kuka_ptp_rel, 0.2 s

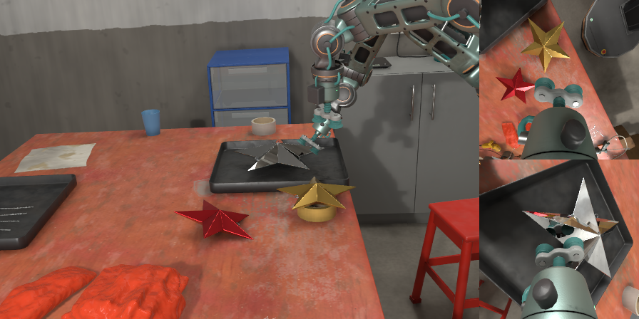R joints 133 6 -37 114 -47 10 88, 562 -393 81, 60 16 -79, 78 -34 52, 40. L joints 143 -4 50 81 43 -59 49, 528 -27 274, 0 -11 -99, -70 71 -8, 40. Torso joints 503. Camera 613 1114 639, 10 -93 -36, -99 -8 -7

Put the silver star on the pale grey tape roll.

R: PTP_REL {A1 -1.51, A2 0.06, A3 1.09, A4 -1.30, A5 0.69, A6 0.76, A7 0.86}
R: GRIP(0.0)
L: PTP_REL {A1 -0.06, A2 -0.05, A3 -0.06, A4 -0.10, A5 -0.02, A6 -0.05, A7 -0.04}
